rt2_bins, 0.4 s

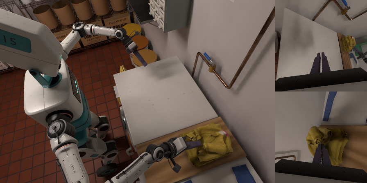R 613 -486 109, 85 -6 -52, -52 4 -85, 4. L 590 115 134, 33 -65 -68, -1 -73 69, 6. Base. Camera 333 -638 947, 13 57 -82, 92 -37 -11

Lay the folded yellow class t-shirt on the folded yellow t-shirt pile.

0 126 128 121 128 125 128 252 128 128 128 128 128 128 239 128 128 128
